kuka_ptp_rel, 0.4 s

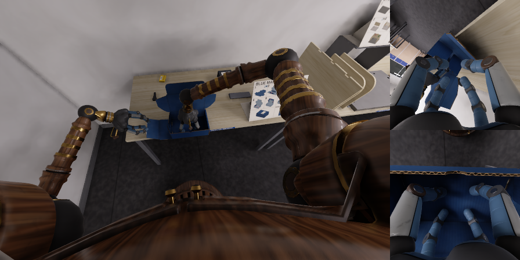R joints 25 86 -120 104 77 -62 38, 585 -38 25, 0 0 -100, 71 71 0, 65, tips 0 -40 179, 51 8 182, 1 45 181, -42 3 181. L joints 83 47 -91 105 94 -78 -72, 582 237 111, 6 -77 -63, 3 64 -77, 46, tips 0 33 179, 33 0 179, 0 -32 179, -32 0 179. Torso joints 364. Base. Camera 102 -7 811, 49 -7 -87, -15 -99 0

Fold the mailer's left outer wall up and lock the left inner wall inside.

R: PTP_REL {A1 0.23, A2 -1.15, A3 -1.01, A4 -1.18, A5 -0.86, A6 0.85, A7 -0.74}
R: GRIP(59.4)
R: SET_index({index_x -8.6, index_y -5.9, index_z -2.6})
R: SET_middle({middle_x -1.4, middle_y -3.6, middle_z -1.4})
R: SET_ring({ring_x 1.0, ring_y -1.3, ring_z -1.2})
L: PTP_REL {A1 -0.34, A2 0.05, A3 0.17, A4 -0.33, A5 0.08, A6 0.00, A7 -0.01}
L: GRIP(45.8)
